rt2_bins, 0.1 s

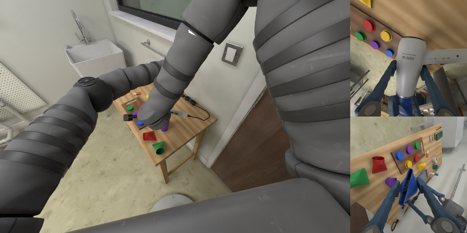R 510 27 204, 69 9 -72, 70 19 69, 47. L 569 -20 160, -11 33 -94, -67 -72 -18, 69. Camera 96 -14 643, 64 -12 -76, -18 -98 0

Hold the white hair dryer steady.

0 128 128 128 128 128 128 91 128 128 128 128 128 128 133
